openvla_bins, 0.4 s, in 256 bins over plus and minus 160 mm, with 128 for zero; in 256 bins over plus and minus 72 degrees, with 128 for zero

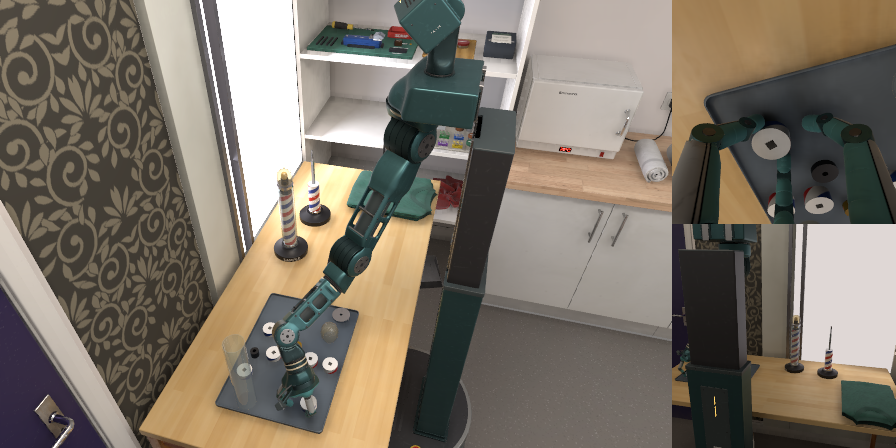R -95 503 1353, 1 77 64, -50 -55 67, 52, tips 0 -35 153, 29 17 152, -30 17 153. Base. Camera 1271, -1 -77 -64

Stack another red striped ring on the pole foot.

120 94 129 128 116 124 88 128 128 128 128 128 128 128 128 128 128 128 128
